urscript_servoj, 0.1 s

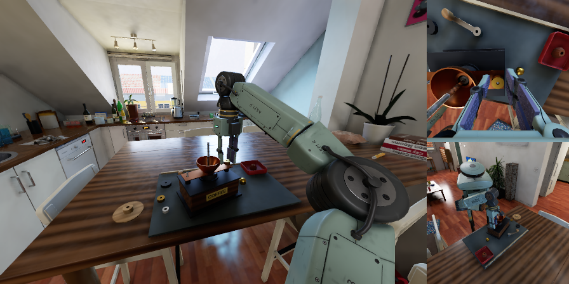R joints 36 122 -67 74 -62 115 10, 711 81 132, 2 2 -100, 66 -75 0, 32. Torso joints 600. Base. Head 13 19. Camera 247 21 352, 92 21 -32, 22 -97 0
servoj([0.6325, 2.1207, -1.1722, 1.2994, -1.0894, 2.0131, 0.1749])
rq_move(186)
set_torso([0.600])
set_base([0.000, 0.000, 0.0000])
set_head([0.2257, 0.3308])

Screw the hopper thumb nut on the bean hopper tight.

servoj([0.6406, 2.1144, -1.1588, 1.3167, -1.0926, 2.0167, -0.3264])
set_base([0.000, 0.000, 0.0002])
